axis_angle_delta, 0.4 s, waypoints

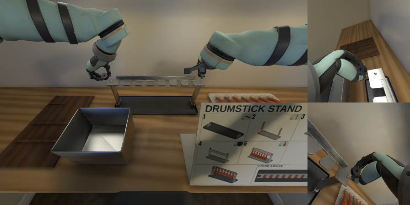R 553 -207 1107, 23 -28 -93, 96 -9 26, 20, tips 13 23 104, 20 56 105, 6 55 104. L 527 203 1110, 42 0 -91, 34 -93 15, 20, tips 14 -22 104, 20 -55 105, 6 -55 105. Base. Head 0 38. Camera 159 0 1343, 68 0 -73, 0 -100 0

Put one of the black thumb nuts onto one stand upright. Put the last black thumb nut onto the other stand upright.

right position: 0.3 -0.4 -1.3; rotation: 0.90 0.39 0.17 0.1; gripper: 0.5; thumb: 0.1 1.1 -0.3; index: -0.1 -0.8 -0.2; middle: 0.0 -0.5 -0.2
left position: 2.5 0.1 -1.7; rotation: -0.04 -0.91 -0.42 0.4; gripper: 0.5; thumb: 0.1 -1.8 -0.6; index: -0.1 0.9 -0.3; middle: 0.0 0.9 -0.4
base: 0.0 0.0 0.0
